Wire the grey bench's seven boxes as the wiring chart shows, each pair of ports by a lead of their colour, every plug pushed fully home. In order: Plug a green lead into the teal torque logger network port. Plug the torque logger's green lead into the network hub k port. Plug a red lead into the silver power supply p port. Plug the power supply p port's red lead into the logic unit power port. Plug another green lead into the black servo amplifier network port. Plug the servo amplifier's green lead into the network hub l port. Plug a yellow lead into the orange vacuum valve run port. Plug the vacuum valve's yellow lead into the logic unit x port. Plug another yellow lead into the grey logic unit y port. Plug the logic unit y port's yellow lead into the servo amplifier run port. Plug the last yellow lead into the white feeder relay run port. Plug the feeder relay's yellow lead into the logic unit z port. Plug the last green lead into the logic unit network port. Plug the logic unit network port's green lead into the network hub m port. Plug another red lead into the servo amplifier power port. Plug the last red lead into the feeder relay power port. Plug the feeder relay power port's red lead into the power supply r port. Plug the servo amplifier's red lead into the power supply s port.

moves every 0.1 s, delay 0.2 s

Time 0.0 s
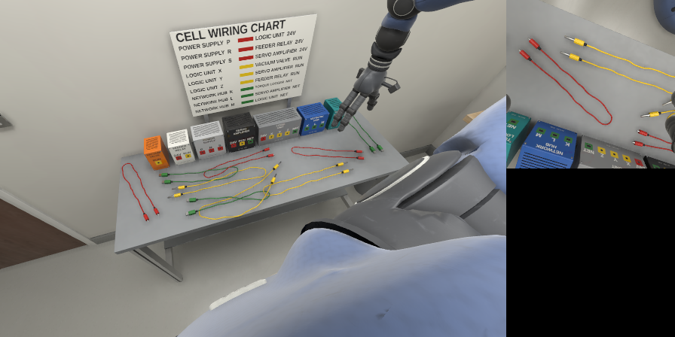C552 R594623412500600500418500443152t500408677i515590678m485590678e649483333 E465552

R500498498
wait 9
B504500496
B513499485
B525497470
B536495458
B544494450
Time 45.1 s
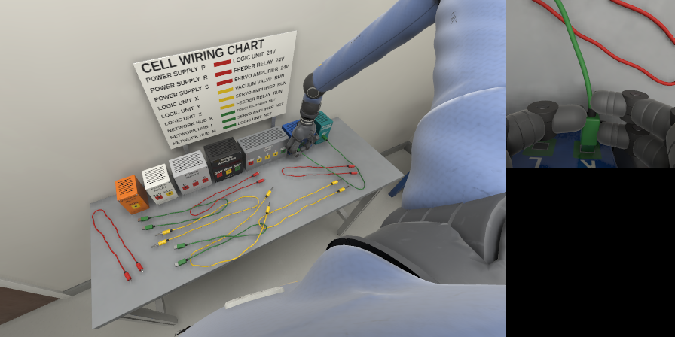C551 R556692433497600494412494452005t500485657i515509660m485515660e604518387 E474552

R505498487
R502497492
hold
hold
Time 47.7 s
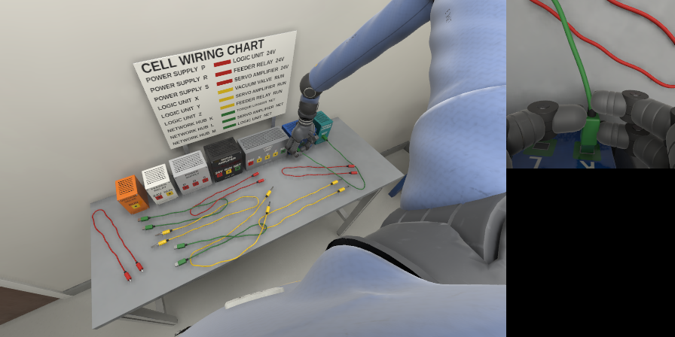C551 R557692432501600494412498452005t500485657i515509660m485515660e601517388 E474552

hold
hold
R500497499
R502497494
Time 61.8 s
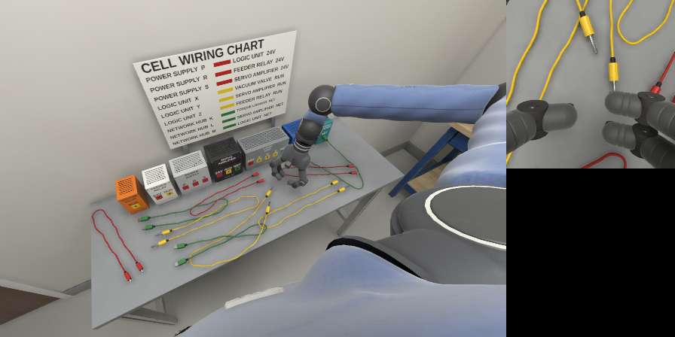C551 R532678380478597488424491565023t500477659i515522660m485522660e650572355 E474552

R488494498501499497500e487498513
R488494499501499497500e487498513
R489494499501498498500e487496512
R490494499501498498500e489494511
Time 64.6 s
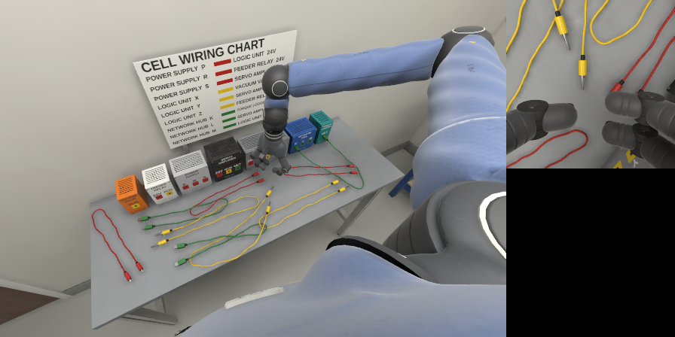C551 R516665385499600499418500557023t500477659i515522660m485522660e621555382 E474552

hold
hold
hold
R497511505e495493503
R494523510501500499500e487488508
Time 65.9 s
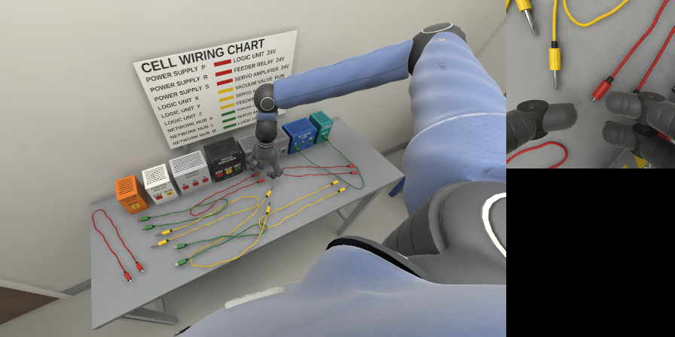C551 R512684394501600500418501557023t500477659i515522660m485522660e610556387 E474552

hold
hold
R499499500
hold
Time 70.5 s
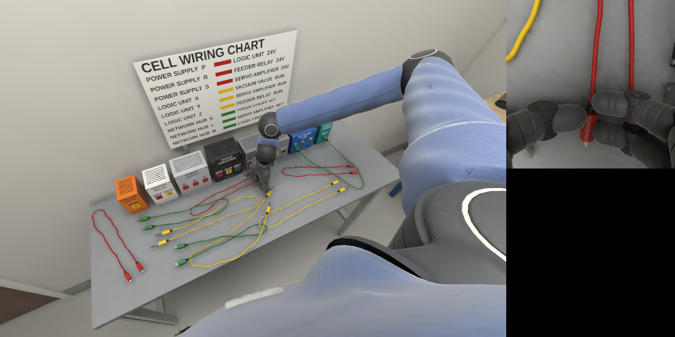C551 R507700396492598519459479589004t500485658i515510660m485513660e611569385 E474552

R499484499t500509495
hold
Rt500510495i500492496m500491496
hold
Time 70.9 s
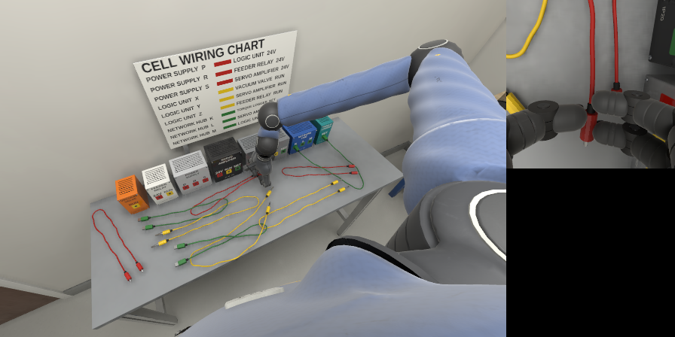C551 R507691396492598519459479589004t500485658i515510660m485513660e613564386 E474552

R498498498t500511494i500491495m500490495
R491491492499496500500i500490495m500489495
R482484484498491500500t500512493m500489494
R472479477498486499500i500489494m500488494
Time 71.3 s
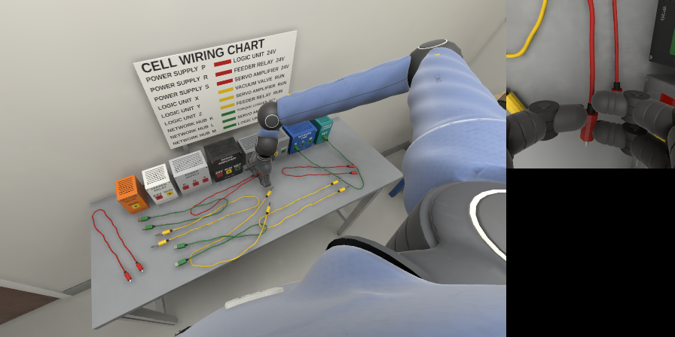C551 R506691396492598519459479589004t500486658i515510660m485513661e612564386 E474552

R465478474498480498500e470490514
R459483473497473497500t500513492i500489493e463490517
R455489474496466497500t500514492i500488493m500487493e460495516
R453495475496462497500e455499515
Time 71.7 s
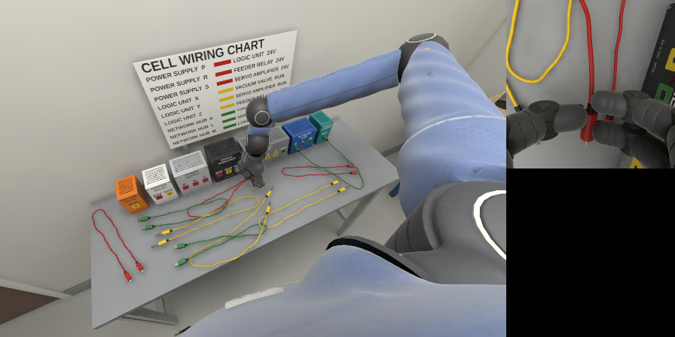C551 R495683387490598514441482579003t500485659i515510660m485513661e603561390 E474552

R452497476497461497500e447500514
R452499476498460497500t500515490i500487492m500486492e443498513
R452499476499460497500
R456500479499466496500
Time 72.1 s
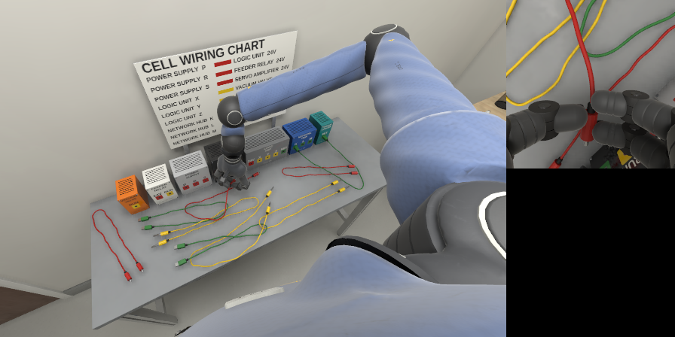C551 R474681376490599503407489535003t500486659i515509660m485513661e581559398 E474552

R460503482499473497500t500516490i500486492m500485492
R462504485500475497500e447500501
R463505486501476497500t500517489i500486491m500484491e446498499
R464507488501480498500e452501497
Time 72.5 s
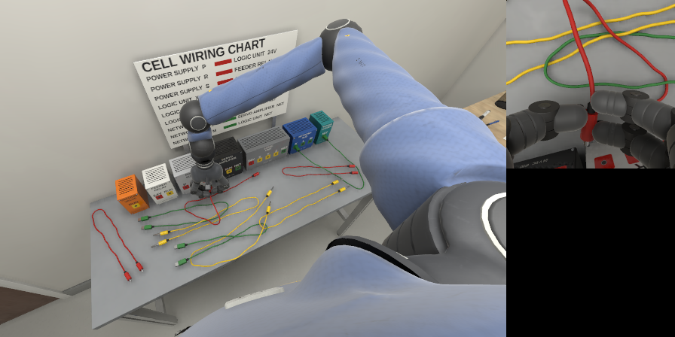C551 R455681367495600497402495483003t500486659i515509660m485513660e554558401 E474552

R468510492501484498500t500518488i500485491m500483491
R476511501501491499500
R485513507501497500500t500519487i500484490m500483490
R493512509
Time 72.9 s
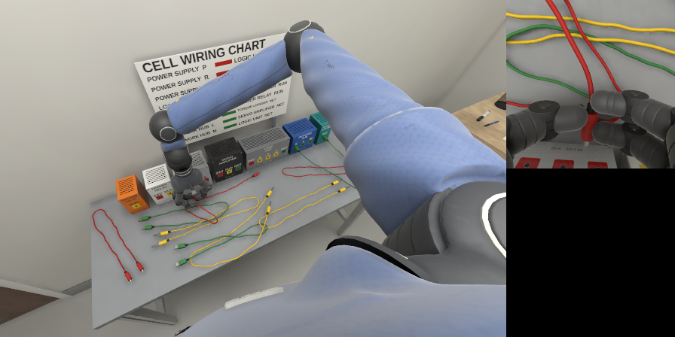C551 R440686363501600497412499453003t500486659i515509660m485513661e532559400 E474552

R496508507
R498503503
hold
hold
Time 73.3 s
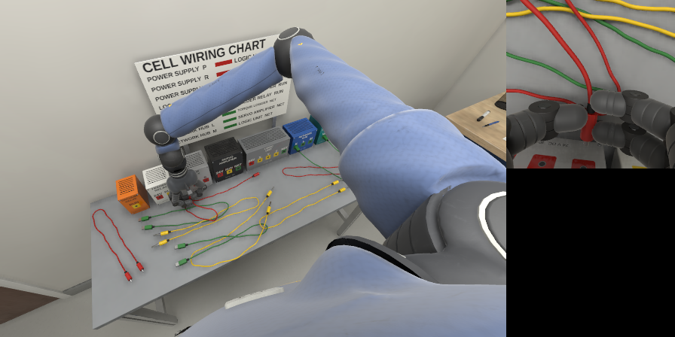C551 R435691366501600498413500451003t500486659i515509661m485512661e527562399 E474552

hold
hold
hold
hold
hold
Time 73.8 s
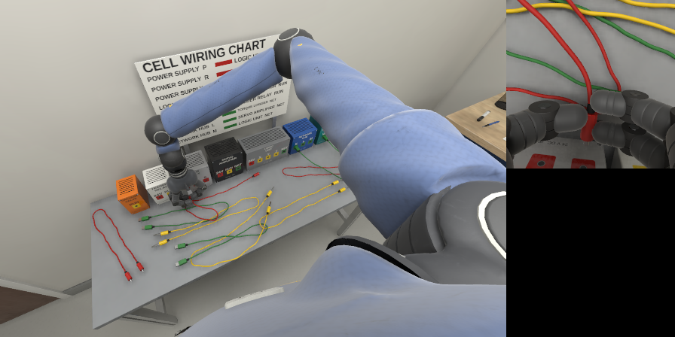C551 R435691367501600498413500451003t500486659i515509661m485512661e528562399 E474552

R496499504
R494499509
R493499511501500500500
R493499510
R495498506501500501500
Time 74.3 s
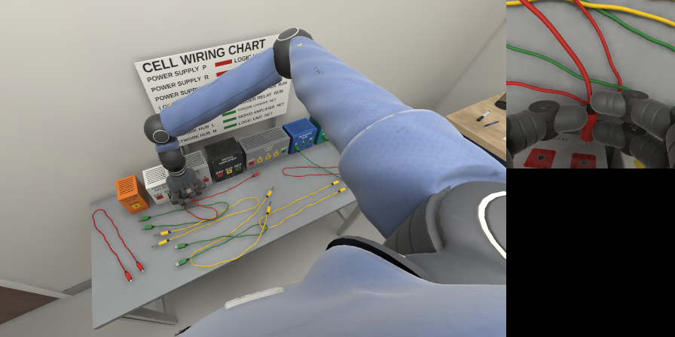C551 R434691369501600498413500451003t500486659i515509661m485512661e527562399 E474552

R497498504
R498499503
R498500503e498497500
R497499503e498497500
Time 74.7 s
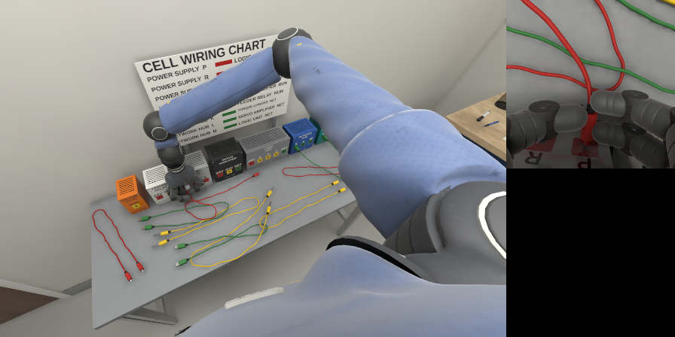C551 R432691373500600499413500451003t500486659i515509661m485512661e527562399 E474552

R497499504
R497499505
R496498506
R496498507501500500500
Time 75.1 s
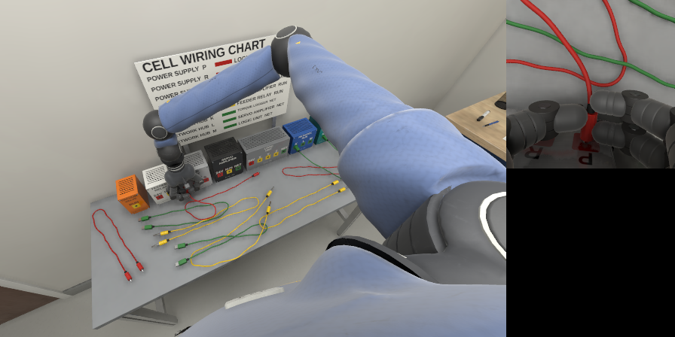C551 R431691374500600499413499451003t500486659i515509661m485512661e526561399 E474552

R496498507
hold
hold
R498498502
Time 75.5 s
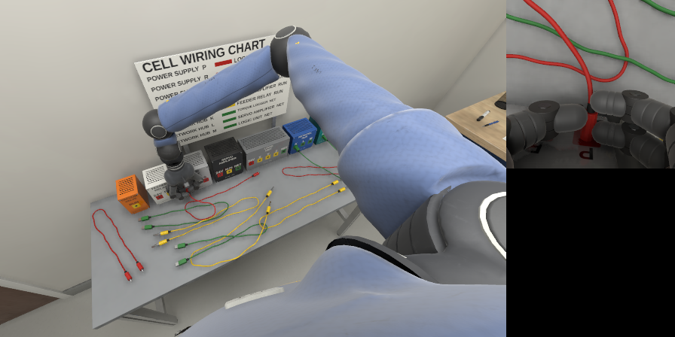C551 R430691376500600499413500450003t500486659i515509661m485512661e525561400 E474552

R499498499m500482490
R500498498t500514491i500490493m500488493
Rt500504496i500501497m500498497
Rt500496500i500508499m500505499
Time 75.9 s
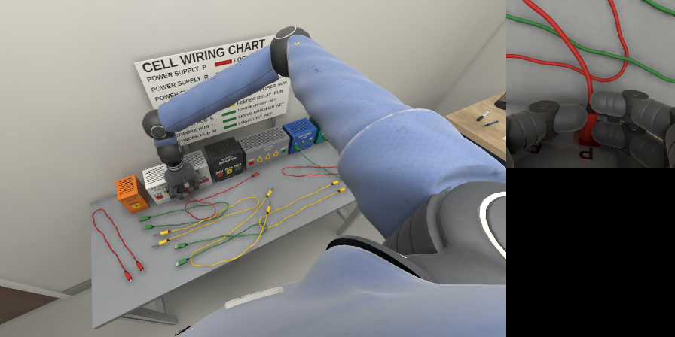C551 R430691375500600500413500451003t500486659i515509661m485512661e525561399 E474552

Rt500495500i500509499m500506499
Rt500494500i500508500m500506500
Rt500497500i500504500m500503500
Ri500501500
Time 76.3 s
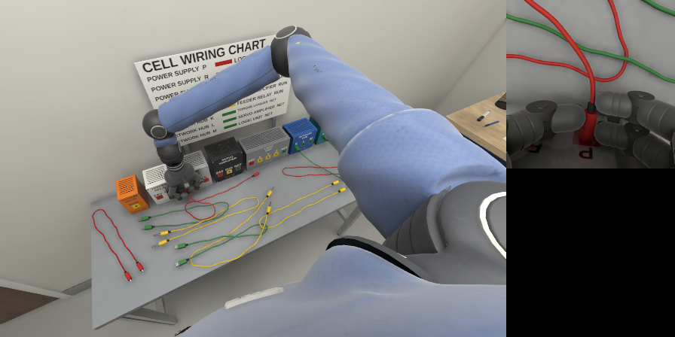C551 R431691375500600500413500451010t500483658i515515659m485516660e526561399 E474552

Rt500501500m500499500
R500495498
R501490497
R507484498
R514479501
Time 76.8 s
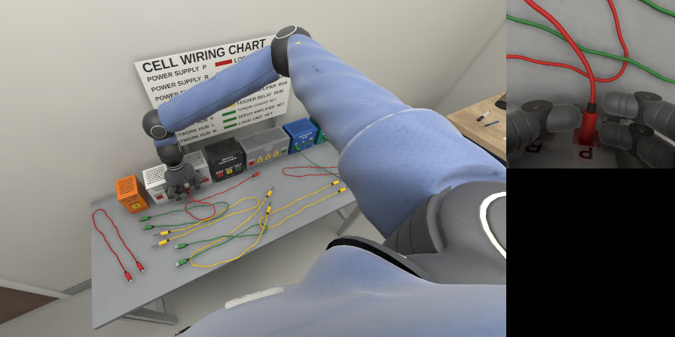C551 R431691375500600500413500451016t500480658i515519660m485518660e526561399 E474552

R527476508
R539477514500501500500t500496500i500503500m500504500e542483505
R546483517e548485504
R547489519500502500500e550490502
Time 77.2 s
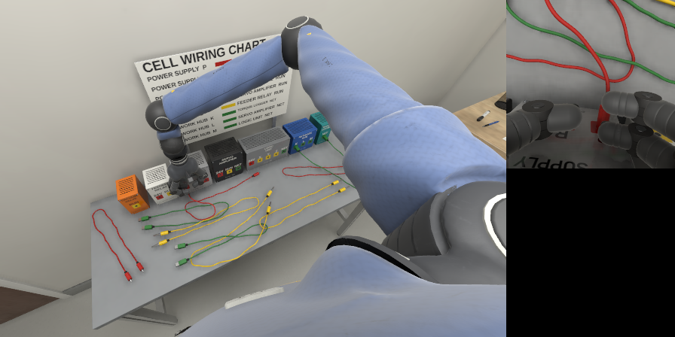C551 R438682376500600500413500451015t500481658i515519660m485518660e535555401 E474552

R548495519500502499500e550497500
R548496519500502499500e549496498
R549499518500502499500e550497496
R548498519500502500500e550497494
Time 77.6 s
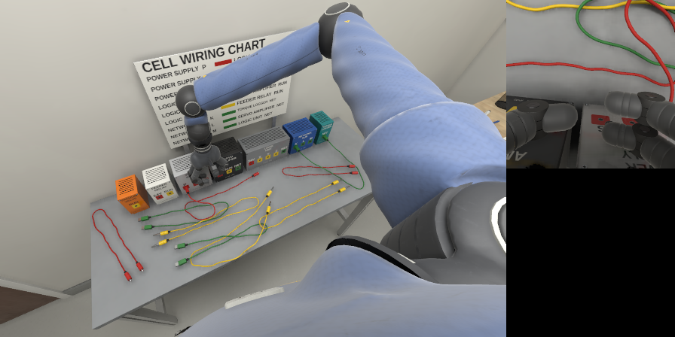C551 R459676385499600501412499453022t500477658i515521660m485522660e557549402 E474552

R548500518e550499492
R547501518500502500500e548500490
R544505517e543502489
R540508515500501499500
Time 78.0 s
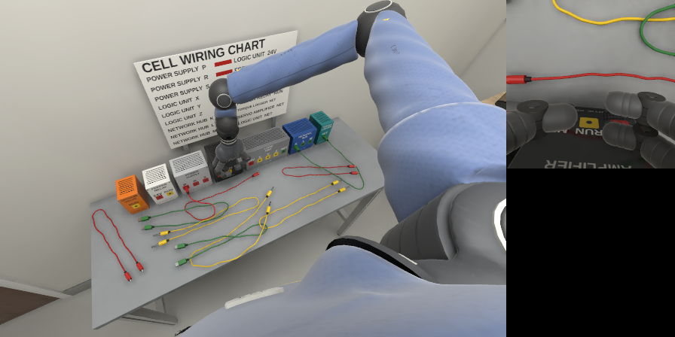C551 R481677394499600500411499455023t500477658i515522660m485522660e579548398 E474552

R532509512
R522508508
R511504504
R503500500501501500500
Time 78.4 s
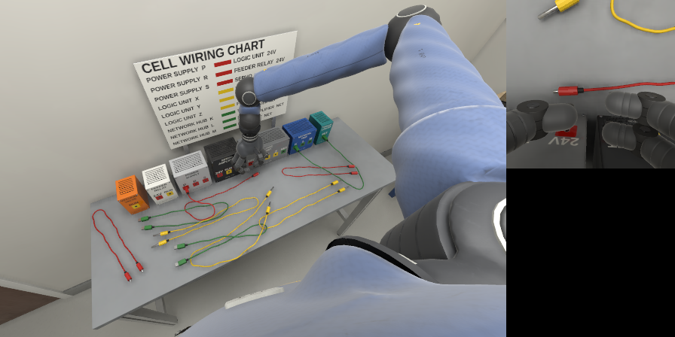C551 R498681401499600500410499457023t500477658i515522660m485522660e595550394 E474552

hold
hold
R504506503t500496500i500504500m500504500
R509515508
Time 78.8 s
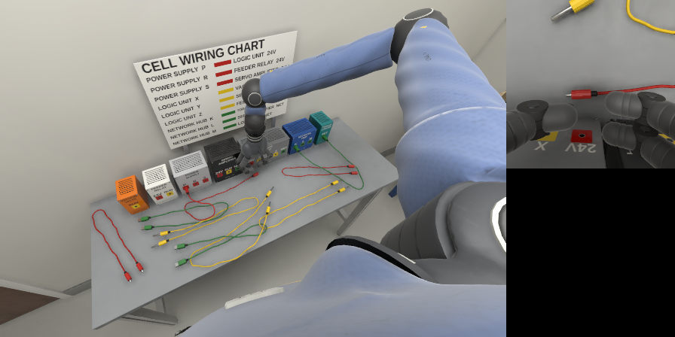C551 R501683402499600500410500457023t500477658i515522660m485522660e598550393 E474552

R513522511e507511497
R516526513e507511497
R514526511e504511498
R510523508e503514498
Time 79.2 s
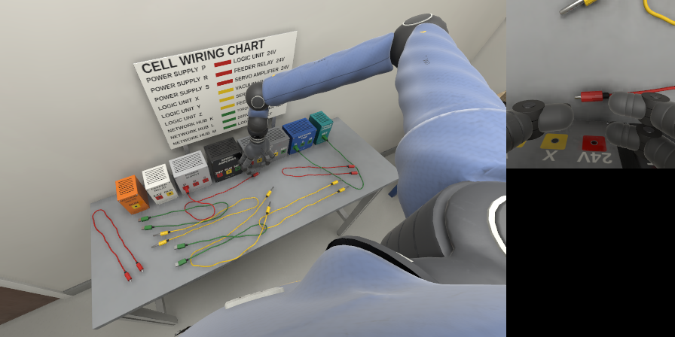C551 R505689405500600500409500458030t500473658i515525660m485525660e600553392 E474552

R505517504e500511499
R501512499e498508500
R499508499
R500506498
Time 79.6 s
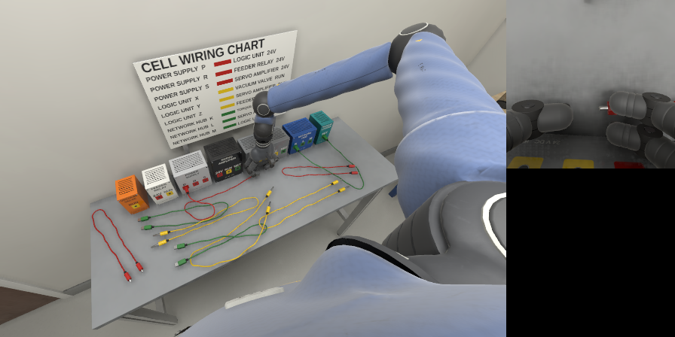C551 R510700409500600500409500457030t500473658i515525660m485526660e600558391 E474552

R500502495
R501500491
R501500486i500501501m500501501
R501500482m500501502
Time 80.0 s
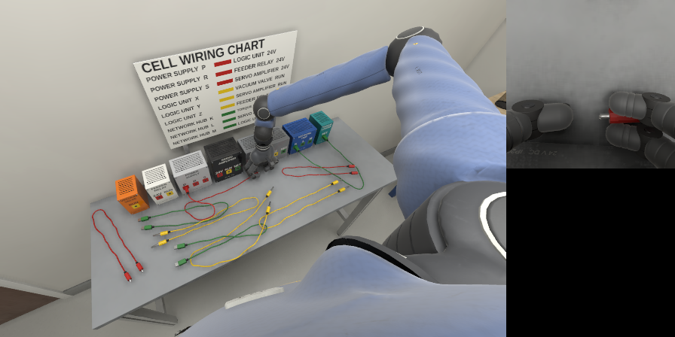C551 R510703409499600500409500458030t500473658i515525659m485525659e600559391 E474552

R502499478
R502499475i500501501m500502502
R502499475i500501501
R502499476e502500499
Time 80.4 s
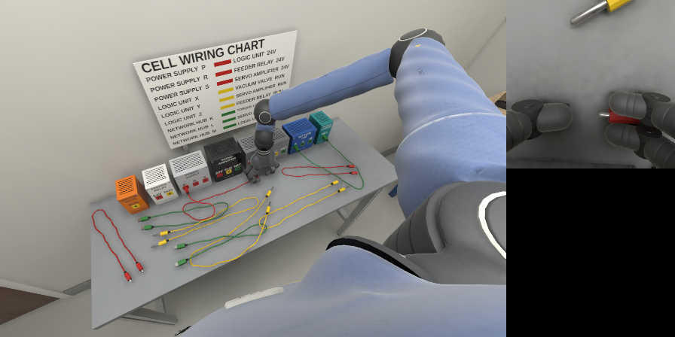C551 R511703402499600501409500458030t500473658i515525660m485525660e602560391 E474552

R502500479i500501501e502501499
R501499484
R501495491
R500489496t500504500i500496500m500497500
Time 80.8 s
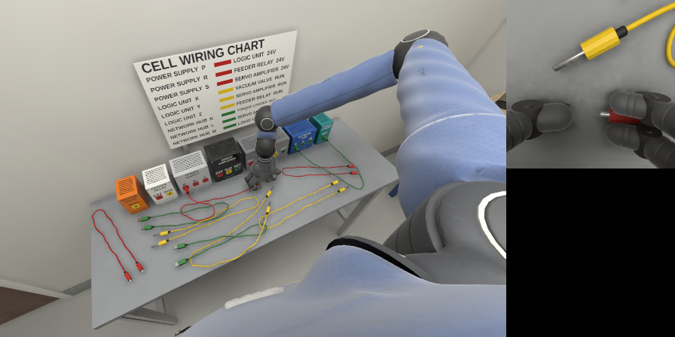C551 R511703393499600501409500458030t500473658i515526660m485525660e604560390 E474552

R499479498500502500500t500505498i500496498m500496498
R499470499500505500500t500511496i500491496m500490496
R497462498500514499500t500501501i500498500m500498500e507482499
R496459497500524499500t500501500i500497500m500497500e505482499
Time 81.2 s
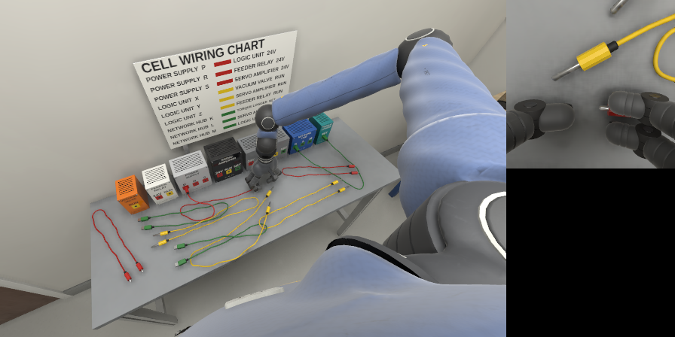C551 R511698391499600501409500459026t500476658i515524660m485524660e606559389 E474552

R495469497499533499500t500495502i500502502m500502502e501488500
R494482498499540499500t500498501m500502501
R494492497499543499500
R494496498500543500500e498504500
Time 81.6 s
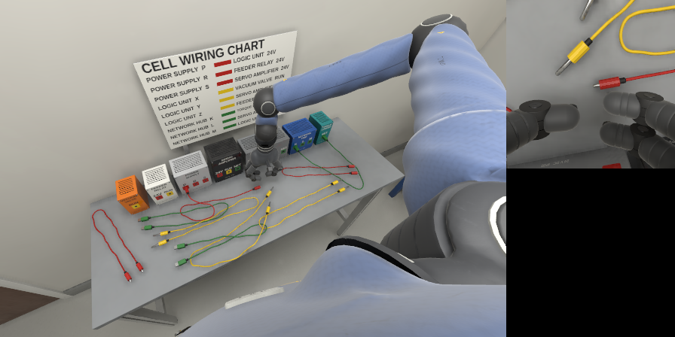C551 R510682390499600501400499492019t500478657i515520659m485520659e608551389 E474552

R495500497500542500500e497505501
R495503496500540499500e497507501
R496507496500533499500e497511501
R495508498501525500500e496508501
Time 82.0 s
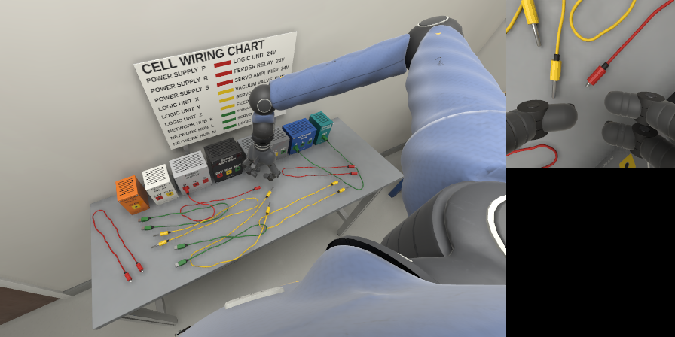C551 R508681390500600501416500555022t500477658i515521660m485521660e606552389 E474551

R498508497500514500500
hold
hold
hold
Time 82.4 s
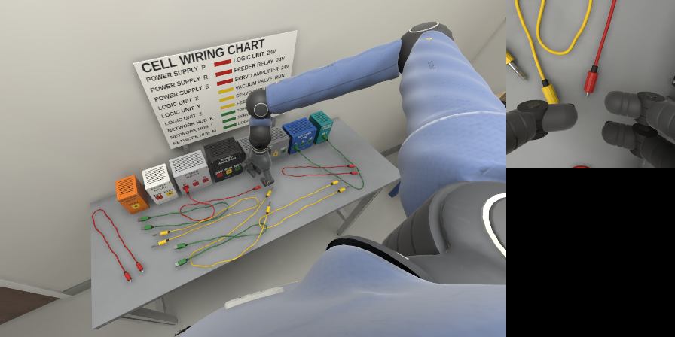C551 R506685389501600500444500583022t500477658i515521660m485521660e604556390 E474552

hold
R496507497500503500500
R493517495500506500500
R491525493500508500500
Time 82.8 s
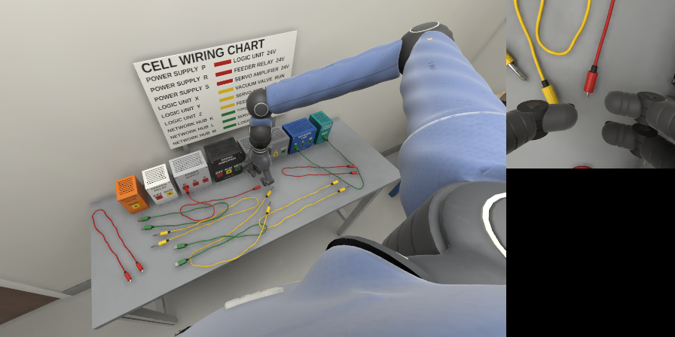C551 R506685389501600500444500583022t500477658i515521660m485521660e604556390 E474552

R490528493501509500500
R492524494501507500500e490516502
R496518496e495509501
R499513497500501501500
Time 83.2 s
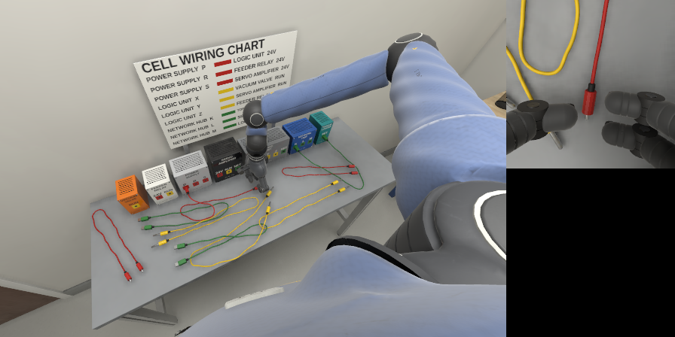C551 R503695387501600500454500589022t500477658i515521660m485521660e599564392 E474552

R500509498
R500507499
R499505499
R499502499
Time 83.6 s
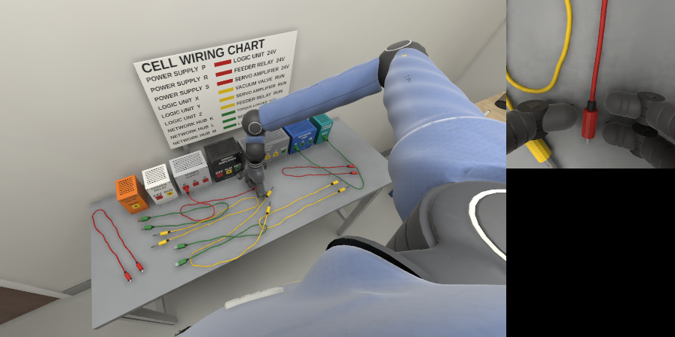C551 R502702386501600500456500590022t500477658i515521660m485521660e597567392 E474552

hold
Ri500501501
Rm500501501
Rt500500501
